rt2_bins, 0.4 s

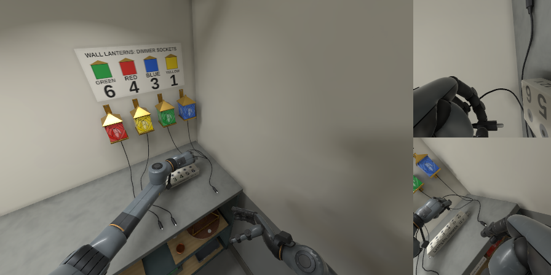R 391 -89 111, 11 93 -34, 94 -21 -26, 96, tips 17 -13 122, 29 106 123, 6 107 125, -18 107 121. L 738 116 106, 89 0 -46, -15 95 -29, 1, tips 17 -31 108, 25 -54 109, 6 -44 65, -13 -42 58. Base. Camera 138 2 678, 80 3 -59, 3 -100 0

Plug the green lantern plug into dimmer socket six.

0 128 128 128 128 128 128 0 128 128 128 128 128 128 128 128 128 128 128 128 126 125 120 121 128 130 254 128 124 127 127 131 127 128 128 128 128 128 128 128 128 128
